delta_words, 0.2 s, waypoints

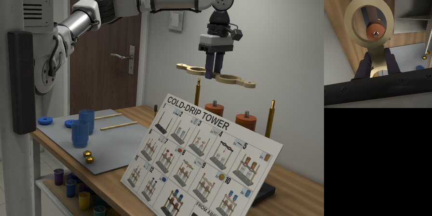R 177 223 1094, 0 100 0, -73 0 -68, 29. Base. Camera 548, 2 30 95, 100 -8 0

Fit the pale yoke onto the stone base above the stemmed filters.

R right 50 down 6 near 52 close 10 B500500500
